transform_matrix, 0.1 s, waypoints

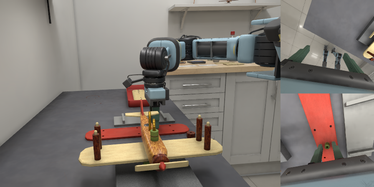R 427 -371 31, 1 0 -100, -24 -97 0, 31. L 445 169 202, 0 0 -100, 0 -100 0, 110. Base. Camera 713 254 288, -35 -91 -22, -93 36 -3
right matrix: 0.970 -0.241 0.008 0.427 -0.241 -0.970 -0.001 -0.371 0.008 -0.001 -1.000 0.031; gripper: 0.031
left matrix: 1.000 0.001 0.001 0.445 0.001 -1.000 -0.001 0.169 0.001 0.001 -1.000 0.202; gripper: 0.110
base: 0.000 0.000 0.000

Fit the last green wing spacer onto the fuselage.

right matrix: 0.970 -0.242 0.005 0.427 -0.242 -0.970 0.000 -0.372 0.005 -0.001 -1.000 0.031; gripper: 0.010
